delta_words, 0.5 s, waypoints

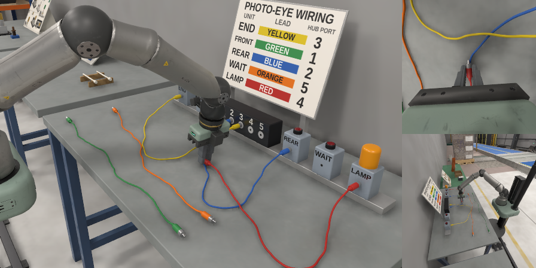R 11 548 959, -12 98 17, 80 0 61, 14. Base. Camera 573, 0 44 90, 100 0 0

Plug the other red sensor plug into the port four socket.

R right 8 up 67 away 8 cw 17 close 14 B500500500
